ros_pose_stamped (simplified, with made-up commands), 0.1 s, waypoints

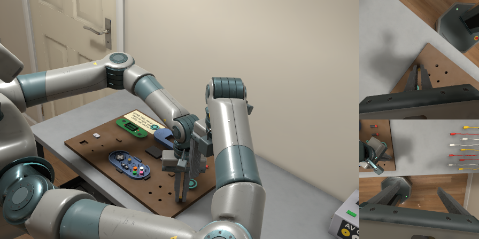R 443 -367 278, 0 0 -100, 0 -100 0, 128. L 531 -146 35, 0 0 -100, -83 56 0, 11. Base. Camera -91 -901 945, 52 66 -54, 81 -58 6
right_pose: {position: {x: 0.4431, y: -0.3671, z: 0.2777}, orientation: {x: -1.000, y: 0.000, z: 0.001, w: 0.001}}
right_gripper: {position: 0.1280}
left_pose: {position: {x: 0.5311, y: -0.1462, z: 0.0354}, orientation: {x: 0.468, y: -0.883, z: -0.002, w: 0.001}}
left_gripper: {position: 0.0107}
base: {forward: 0.0000, left: 0.0000, turn_left: 0.000}

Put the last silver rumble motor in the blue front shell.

right_pose: {position: {x: 0.4429, y: -0.3666, z: 0.2779}, orientation: {x: -1.000, y: 0.000, z: 0.001, w: 0.000}}
left_pose: {position: {x: 0.5290, y: -0.1338, z: 0.0578}, orientation: {x: 0.468, y: -0.884, z: 0.000, w: 0.000}}
left_gripper: {position: 0.0087}
base: {forward: 0.0008, left: 0.0008, turn_left: 0.001}
